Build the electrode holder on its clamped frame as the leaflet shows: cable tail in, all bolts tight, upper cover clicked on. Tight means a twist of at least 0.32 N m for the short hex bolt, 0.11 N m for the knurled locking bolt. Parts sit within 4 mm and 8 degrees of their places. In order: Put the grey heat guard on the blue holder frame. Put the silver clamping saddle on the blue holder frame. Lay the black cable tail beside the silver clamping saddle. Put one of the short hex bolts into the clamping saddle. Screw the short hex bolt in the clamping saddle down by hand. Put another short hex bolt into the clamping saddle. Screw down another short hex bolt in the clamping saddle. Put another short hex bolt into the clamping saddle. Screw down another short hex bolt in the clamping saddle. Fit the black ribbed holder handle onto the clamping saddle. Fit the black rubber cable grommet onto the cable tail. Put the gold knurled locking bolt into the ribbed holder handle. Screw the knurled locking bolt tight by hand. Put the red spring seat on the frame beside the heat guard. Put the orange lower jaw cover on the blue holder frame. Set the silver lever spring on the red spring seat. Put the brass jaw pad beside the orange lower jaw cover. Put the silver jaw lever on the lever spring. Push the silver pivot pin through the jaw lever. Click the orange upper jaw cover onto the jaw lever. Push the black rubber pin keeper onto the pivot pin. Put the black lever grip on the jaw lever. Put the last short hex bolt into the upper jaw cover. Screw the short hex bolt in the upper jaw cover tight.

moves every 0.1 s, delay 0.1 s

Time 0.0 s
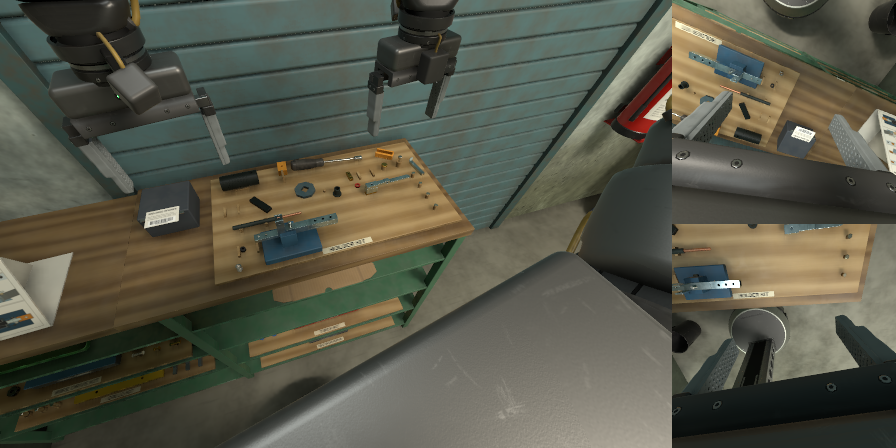C553 R529570357500600500589500545110e585491331 L448564320500600500411500455110e427472256 E473552

hold
E509497
E532490
E565480
E600469
E627461
E643456
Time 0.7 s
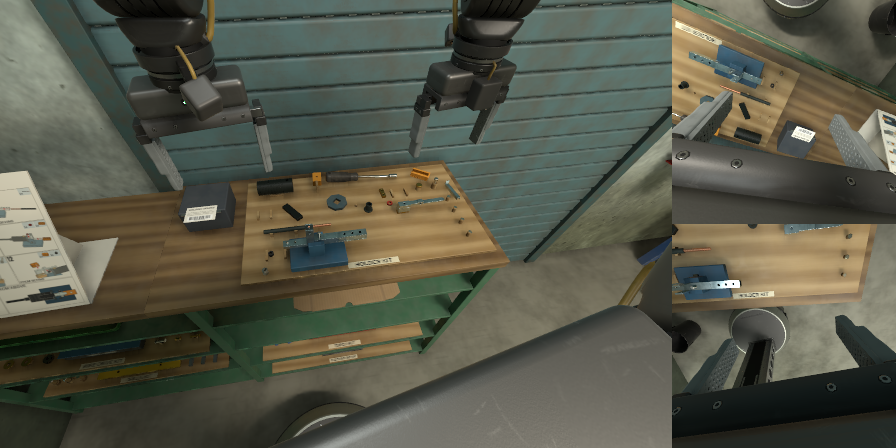C549 R553571348500600500597500526110e603492312 L466565327500600500403500474110e434473269 E485549

E644455
E631459
E604468
E568479
hold
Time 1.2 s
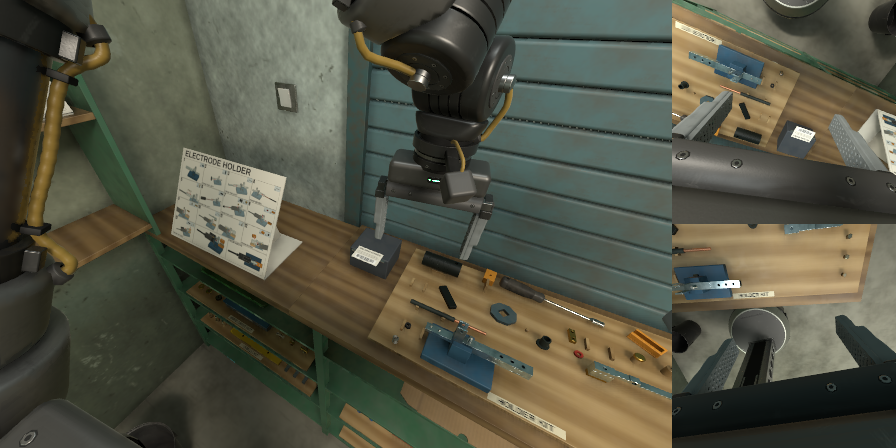C536 R618576280500600500589500454110e631497219 L539570323500600500411500546110e476478301 E527536

hold
hold
hold
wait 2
E499500
E487504
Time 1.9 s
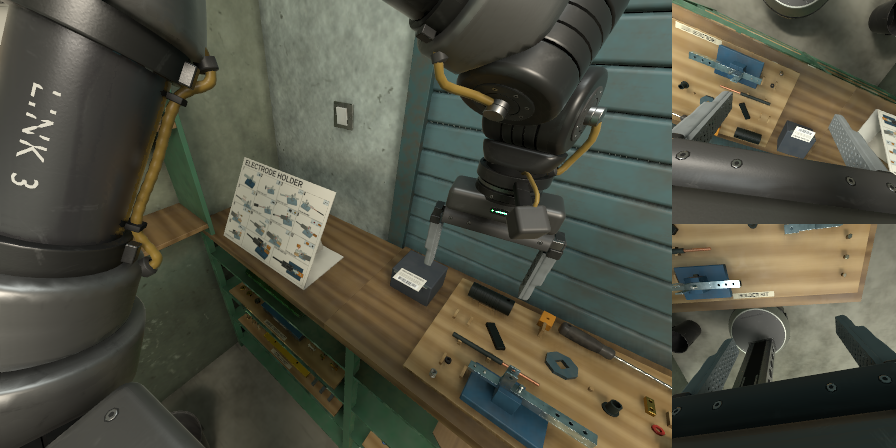C534 R622576270500600500585500447110e629498208 L547570319500600500415500553110e482478303 E532534

E462510
E428519
E394528
E369535
E356539
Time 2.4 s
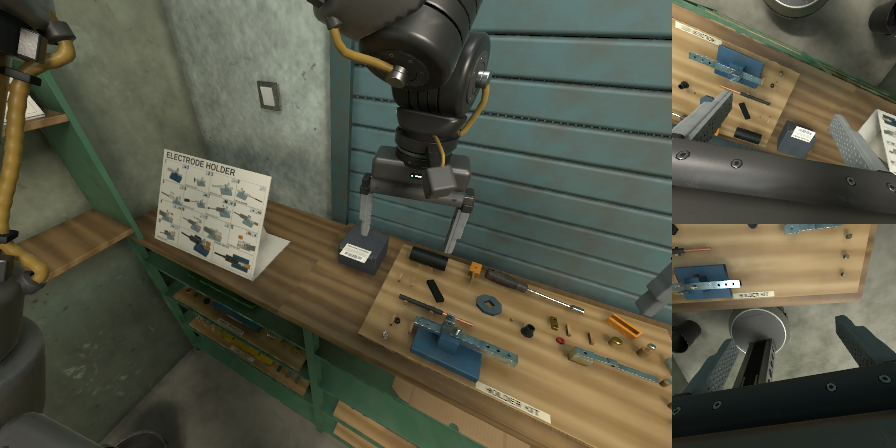C539 R605574304500600500597500474110e630496247 L519568329500600500403500526110e462476295 E515539

E357538
E374534
E402526
E439516
hold
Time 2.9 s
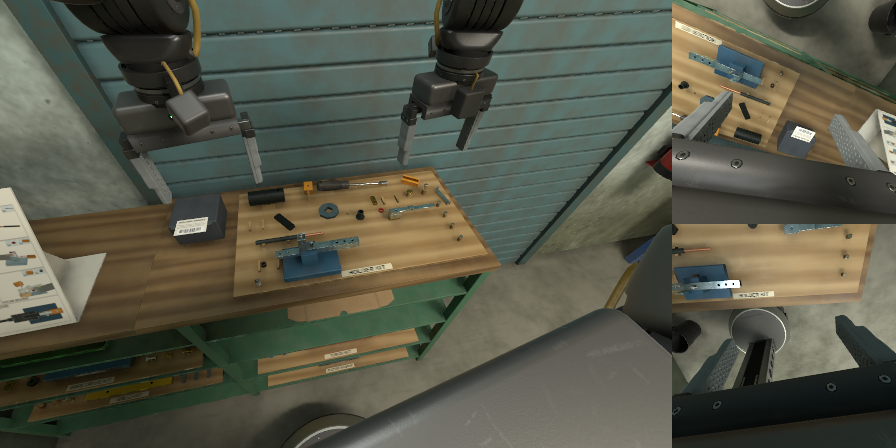C549 R537571354500600500592500538110e592492325 L454565322500600500408500462110e429473260 E477549

hold
hold
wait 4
R501499500
R504499501501501500500
R508498503501502500500
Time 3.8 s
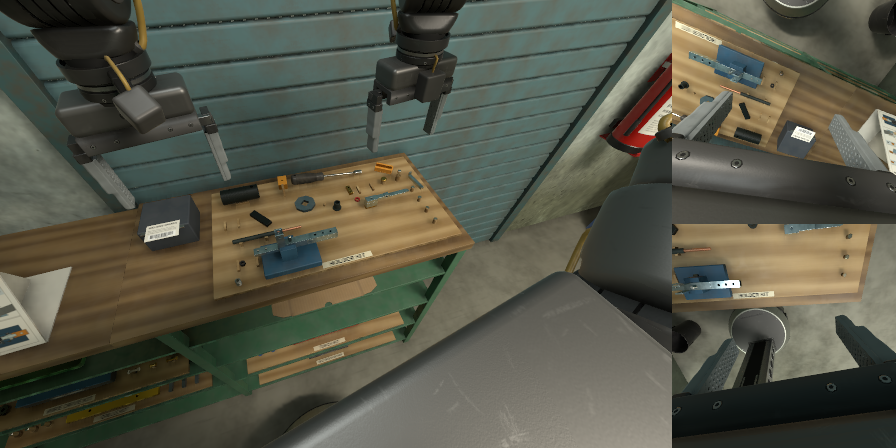C550 R529571357500600500589500545110e585492331 L448565319500600500411500455110e427473256 E473550

R512497505502504500500
R516495506502505500500e512497491
R521495507502506501500e516496488
R526494508503507501500e519497486
R530493508503508501500e522499485
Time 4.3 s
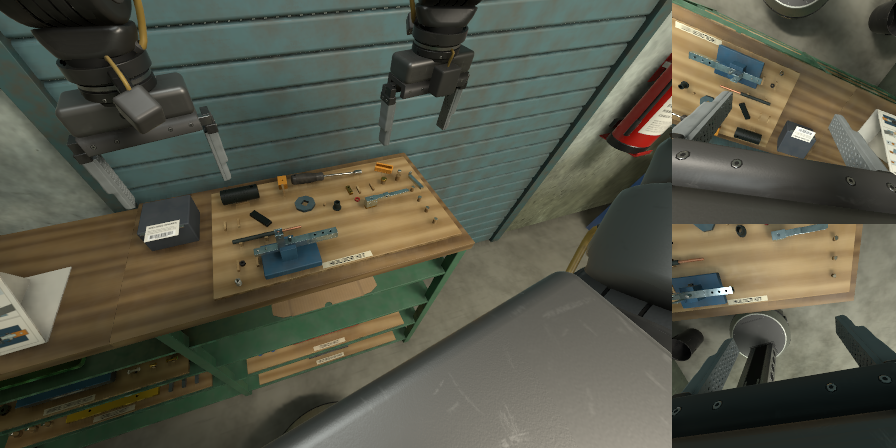C550 R536569359500600503592499539110e591491328 L448565319500600500411500455110e428473256 E473550

R533494508503509501500e524500483
R537495507503510502500e527501481
R540496506503511502500e530503480
R542497504503511503500e531506479
R544500503503512503500e533509477
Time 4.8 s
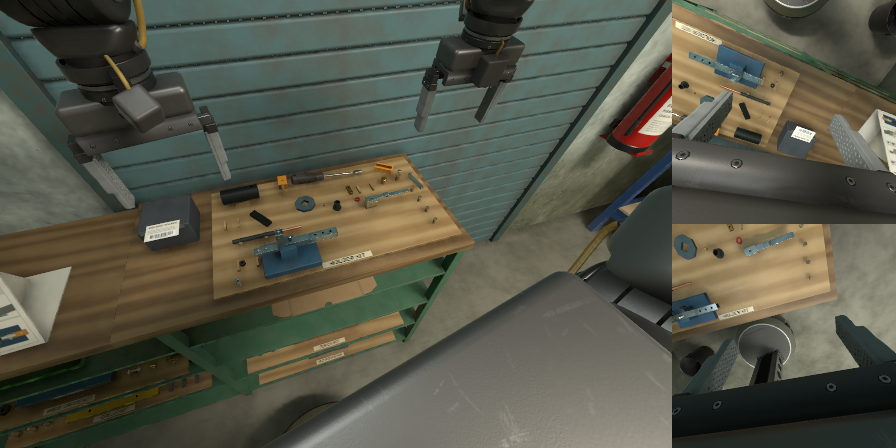C550 R553566363497600508597501523110e604492319 L448565319500600500411500455110e428473256 E473550

R544504500502512504500e533512477
R543508498501512505500e534516477
R542512496501512505500e534521478
R539517495500511506500e533525480
R535522493499510507500e532528481
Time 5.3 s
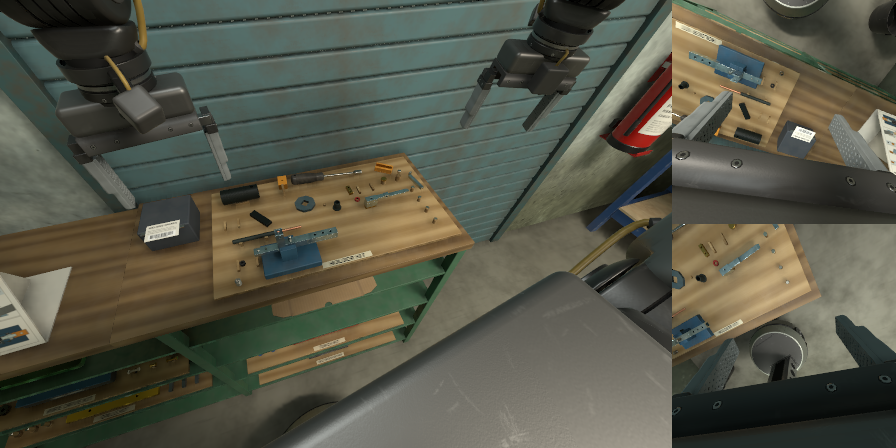C550 R576570363490599512600509501110e624502305 L448565319500600500411500455110e427473256 E473550

R530526492498509507500e530532484
R524531490497508508500e527536487
R517534490496506508500e524538490
R510537490496504508500e521541494
R502538491496503508500e516542499
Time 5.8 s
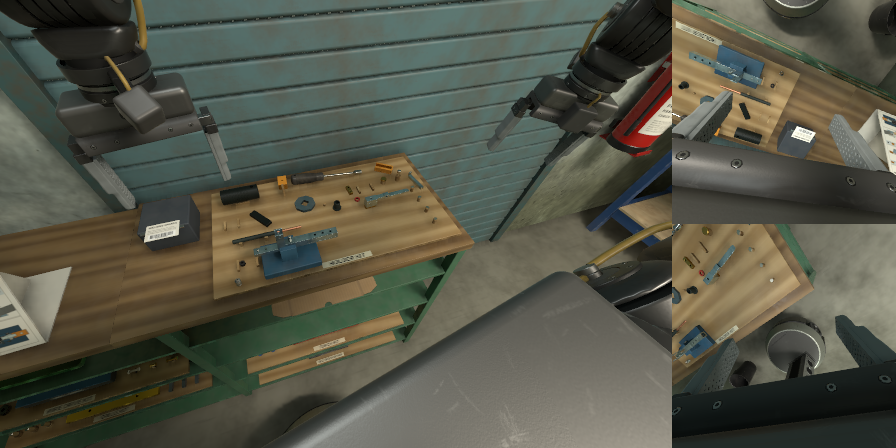C550 R588583359479597510597522488110e635516300 L448565319500600500411500455110e427473256 E473550

R494539492495501508500e512543504
R487538493495499507500e508543509
R481537494495497507500e504542513
R475534496496495506500e499538517
R471532496496493505500e495535521
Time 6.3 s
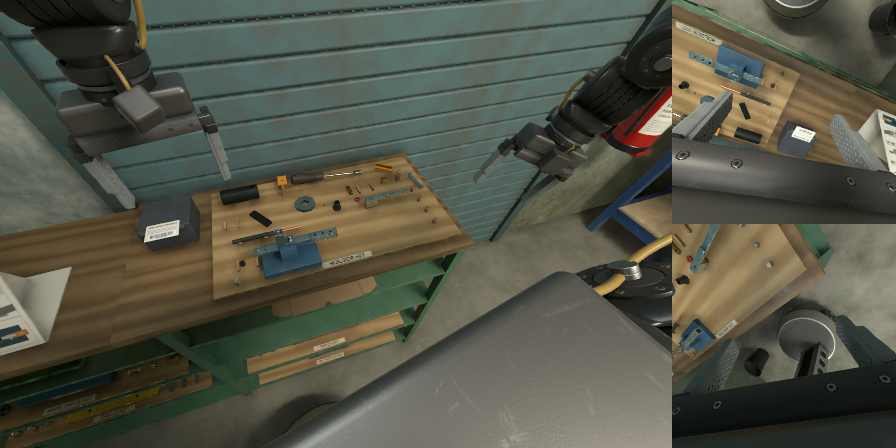C550 R585602355466594503593534485110e641538302 L448565319500600500411500455110e427473256 E473550

R468528497497492504500e491531524
R466524497497490503500
R466520498498489501500
R466518498499489500500e482516530 Le500500501
R468514500500489499500e481510529
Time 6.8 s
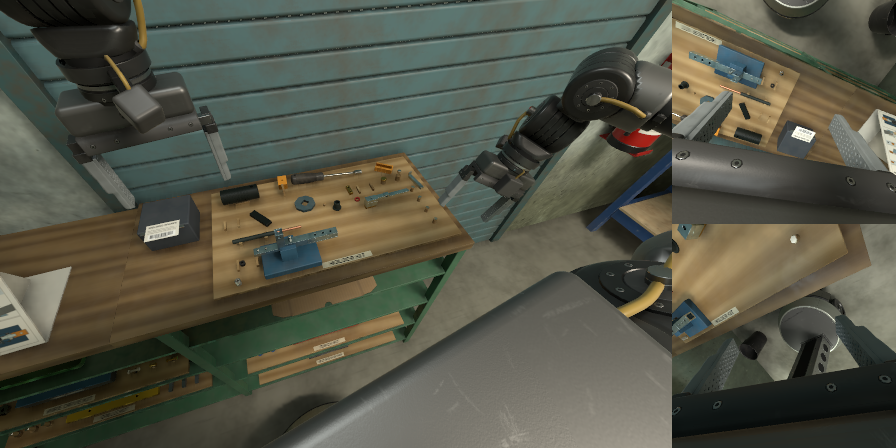C550 R567616354461592491592539499110e635554317 L448565319500600500411500455110e427473256 E473550

R469509501501488498500e479503529 Le499499502
R473507501501488496500e478498529
R477504503503489495500e478494525
R482502504504489494500e478492523
R486500504504490493500e478487521
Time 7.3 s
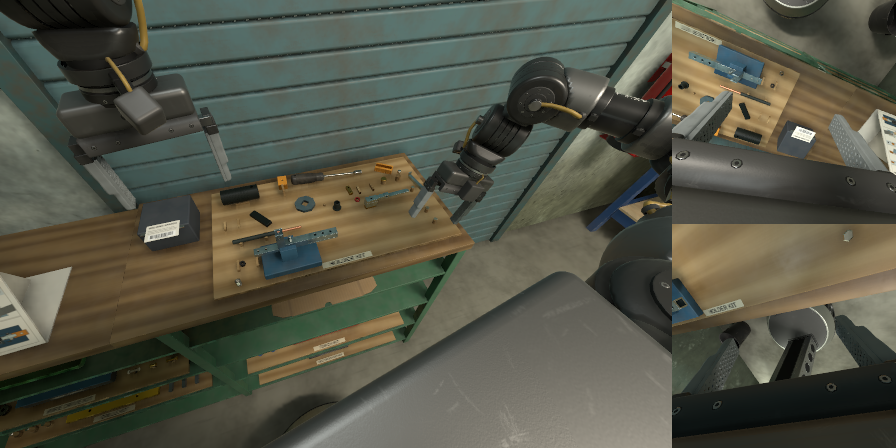C550 R555620355467593486592535516110e626554328 L448565319500600500411500455110e427473256 E473550

R489498505504491493500e478484519
R493496506504492493500e481483516
R496495507505492492500e483481514
R498494508505493492500e484478512
R500493508505494492500e484479510
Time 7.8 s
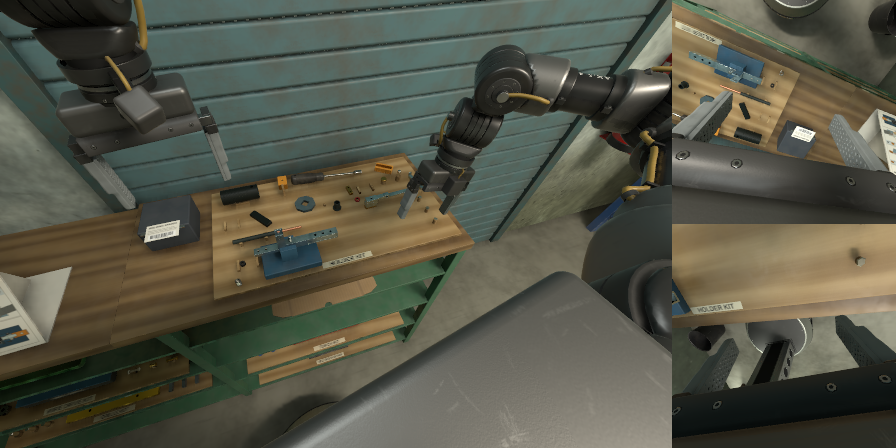C550 R550619358482598490592520534110e614544338 L448565319500600500411500455110e427473256 E473550

R502492508505495493500e487481507
R503492508505496493500e488483506
R504493507504496494500e490484504
R504493507503497495500e491485503
R504494506503498495500e493487502
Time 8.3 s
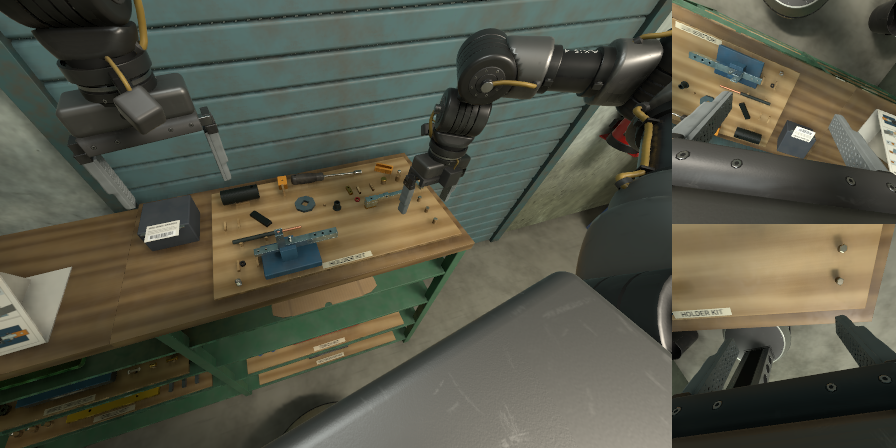C550 R551616362494600496590508542110e610537341 L448565319500600500411500455110e427473256 E473550

R503494505503499496500e493489502
R502496503502499497500e496492501
R502497502501499498500e498493500
Re499497500
hold
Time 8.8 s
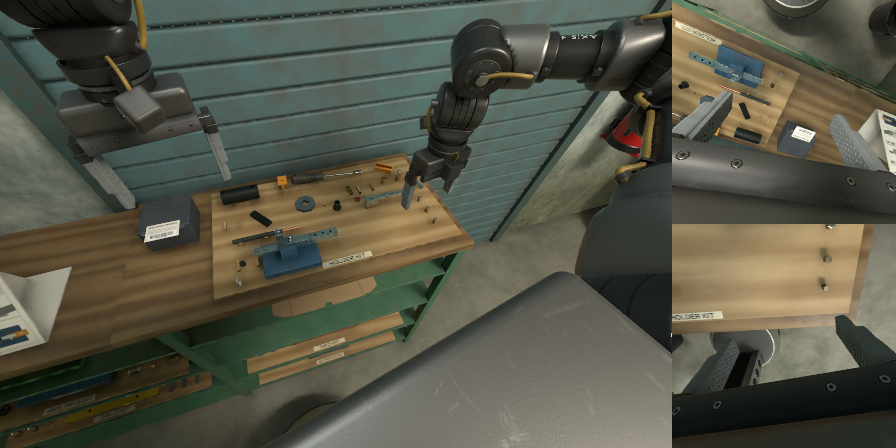C550 R552613364500600500590500545110e607532342 L448565319500600500411500455110e427473256 E473550

hold
R491502502501493498500e488493506 L491505496500493500500
R482505505503485497500e475487511 L482512491500485500500e478504500
R470508509504476494500e459485518 L468521486500475500500e458511502
R461510511505470492460e449489521 L458526482500468499500e445517502
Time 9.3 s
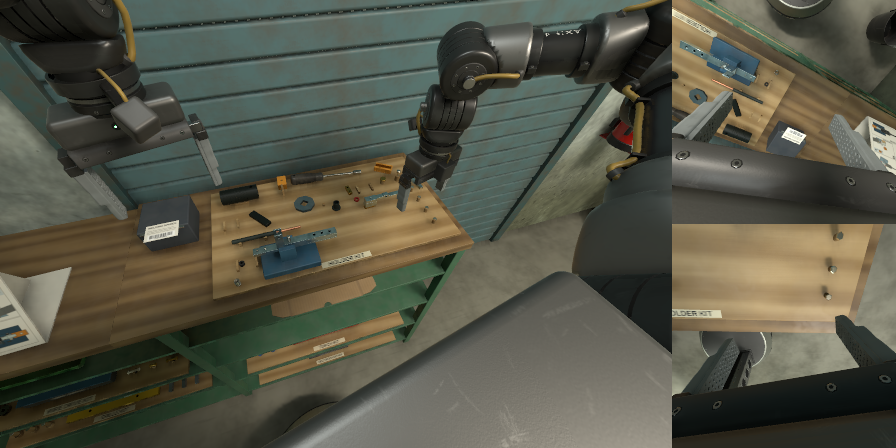C550 R548615365503600502583497556110e601529344 L443568317500600500417500444110e423473256 E473550

R456511512506466491500e443493522 L452529480500464500500e440522500
R455512512506464491500e441496519 L452530479500462500500e440526498
R456512513506464492500e441498515 L454530479500461500500e443528495
R456512513506464492500 L455530479500462500500e446530492
R456512513505464491500 L454530479500462501500e450531489
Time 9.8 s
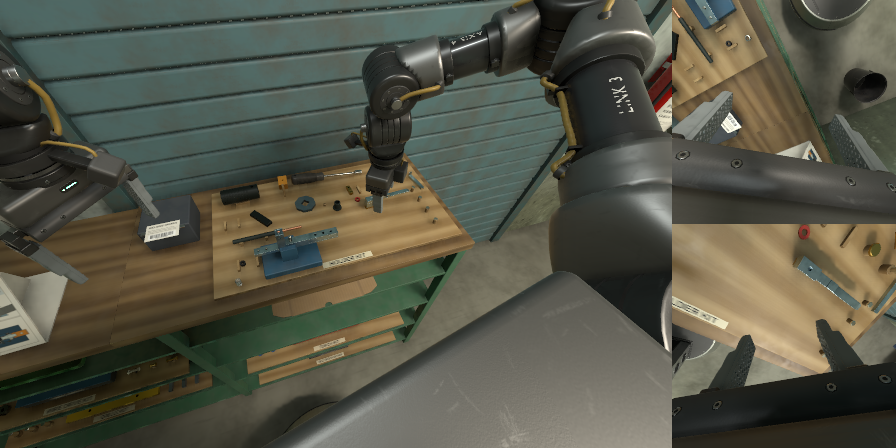C550 R525621372513598518529479593070e569526355 L418584306501600500474500404110e390488254 E473550

R455512513505465489500 L454530479500462500500e452534487
R455512513504465487500 L453530479500462500500e454535483
R455512512503465485500 L453531478499462500500e456538481
R456511512502467483500 L455530479499463501500e461537480
R456511513501467482500 L458527480500465501500
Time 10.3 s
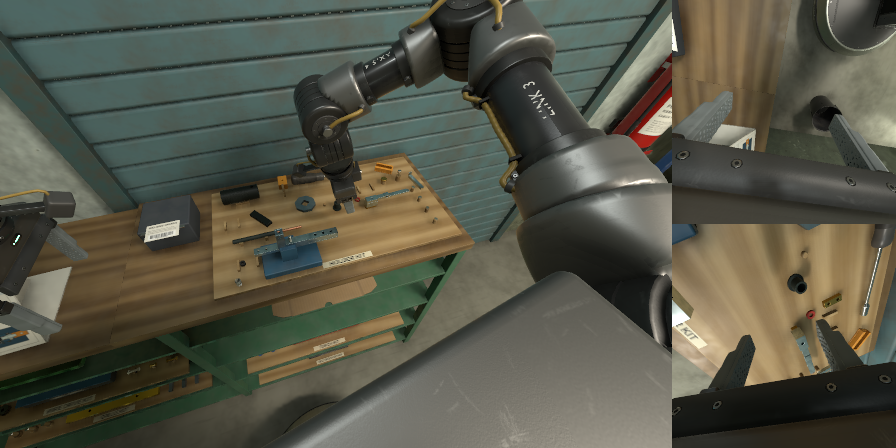C550 R505627378519593531472474593070e545527356 L398597297501600500532500405110e371501248 E473550

R456511513501467482500 L466521485500472501500
R457512513502467482500 L476515489500481500500
R458511512502468483500 L489508494500490500500
R459511512502470483500 L497502498
R467508510501476487500
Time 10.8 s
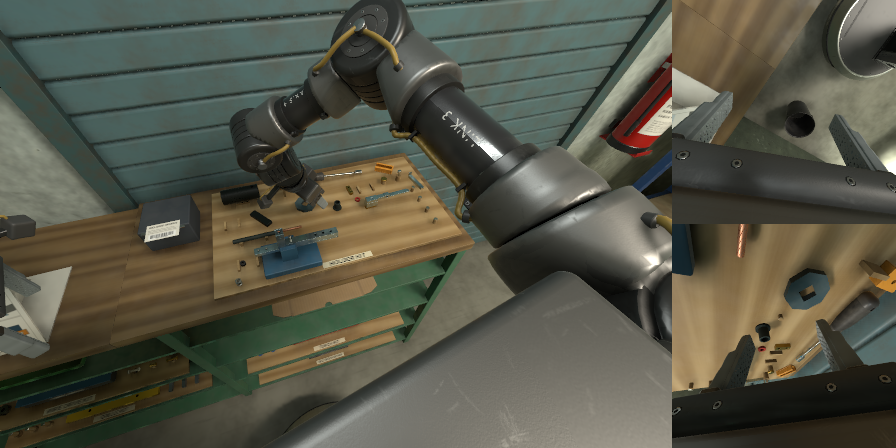C550 R481633385526585547418493557070e509536346 L385606291501600500564500423110e360513240 E473550

R477505507501483491500
R489502505501491495500
hold
hold
hold
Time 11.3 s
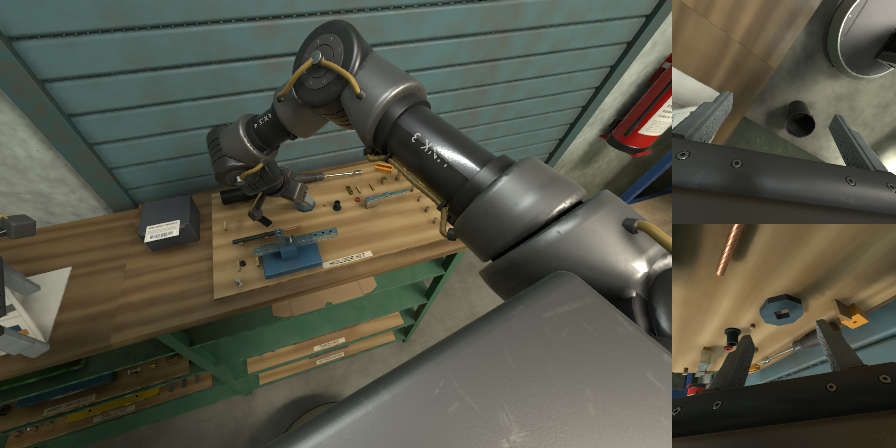C550 R475635387525582552410500544070e502539342 L385606291500600500564500423110e360512240 E473550

L500500500
R500501501
R503509505500499501500e506510506
R506518510e510521510
R508524514e509525509
R508525515e507527507
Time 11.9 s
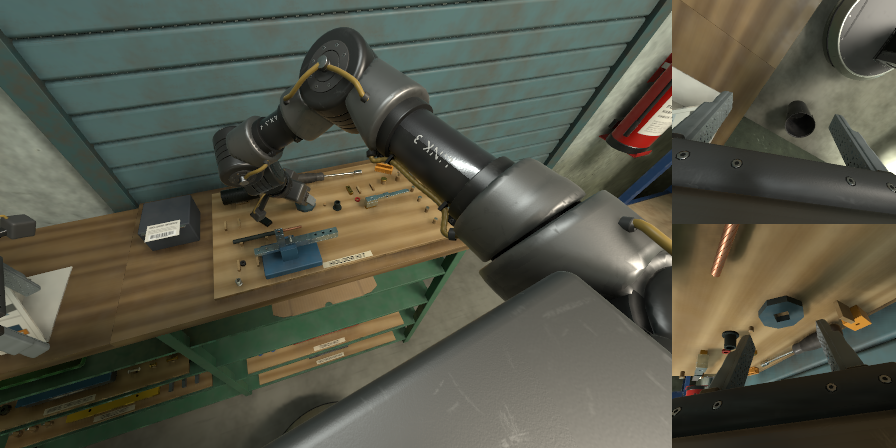C550 R476639390524582552410500543070e505546345 L385606291500600500564500423110e360513240 E473550

R505519512e507520505
R504513507e505516504
Re502507502
hold
R500500500
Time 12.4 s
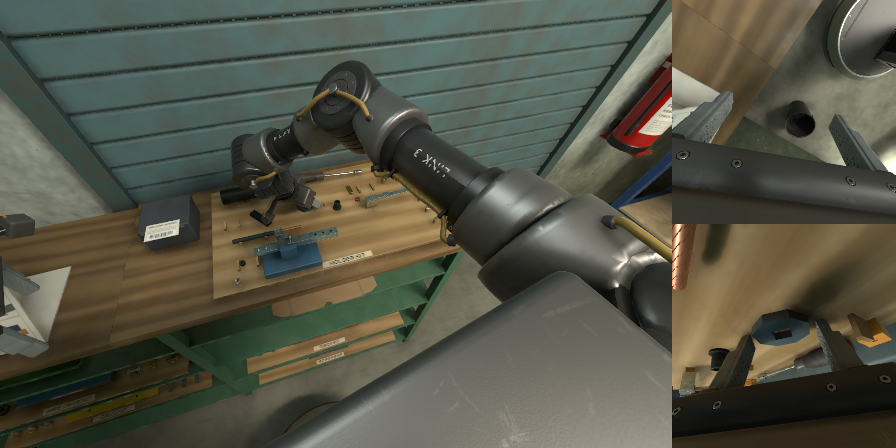C550 R478646394524582552410500543070e507552347 L385606291500600500564500423110e360512240 E473550

hold
hold
R500500500500500500460
R500500500500500500460
R500500500500500500460
R500500500500500500460
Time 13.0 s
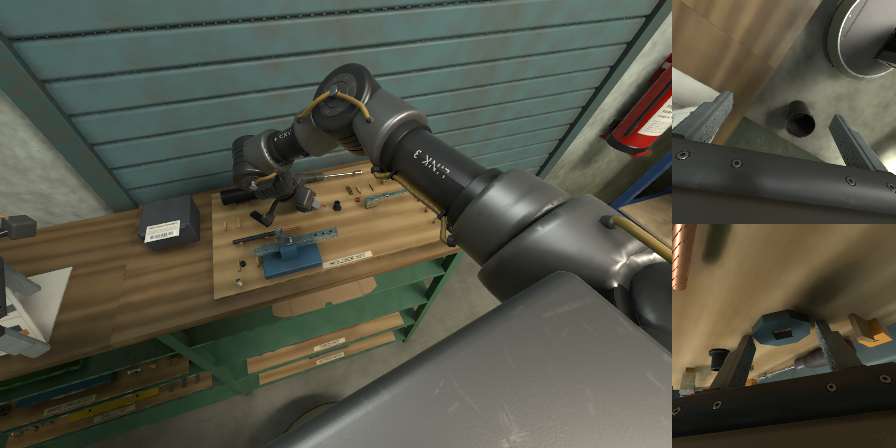C550 R478647394524582552410500543057e507552347 L385606291500600500564500423110e360513240 E473550

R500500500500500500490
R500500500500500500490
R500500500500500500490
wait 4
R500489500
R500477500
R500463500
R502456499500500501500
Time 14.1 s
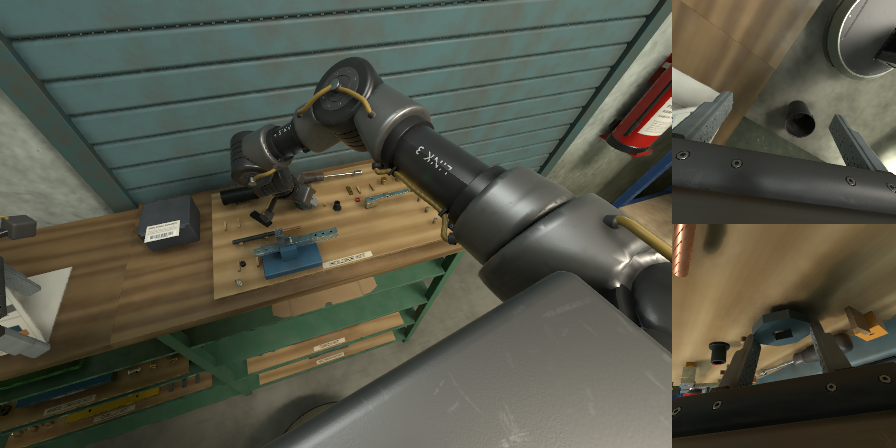C550 R478643394524582552410499543056e508549347 L385606291500600500564500423110e360513240 E473550

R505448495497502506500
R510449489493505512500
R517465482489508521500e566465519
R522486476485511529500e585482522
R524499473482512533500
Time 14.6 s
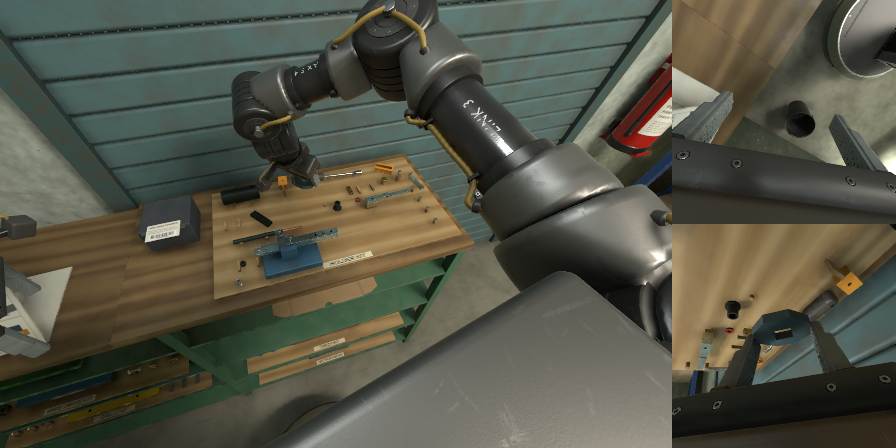C550 R483620389510590543415486550057e534529354 L385606291501600500564500423110e360513240 E473550

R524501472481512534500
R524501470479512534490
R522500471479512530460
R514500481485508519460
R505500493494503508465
